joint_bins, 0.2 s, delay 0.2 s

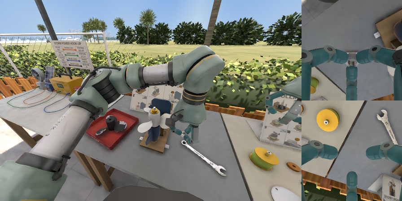R joints 130 63 -102 92 -131 147 78, 427 -426 296, 0 0 -100, 29 96 0, 46, tips 0 -31 133, 27 16 133, -26 16 133. L joints 106 0 -75 97 -118 128 130, 368 -88 240, 0 0 -100, 27 96 0, 14, tips 0 16 132, 13 -7 132, -13 -7 132. Torso joints 256. Base. Camera 115 6 535, 85 9 -52, 10 -100 0

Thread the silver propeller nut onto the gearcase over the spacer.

128 128 128 128 128 128 128 83 128 128 128 128 128 128 128 128 128 133 139 121 111 123 136 145 0 128 128 128 128 128 128 128 128 128 128 128 128 128
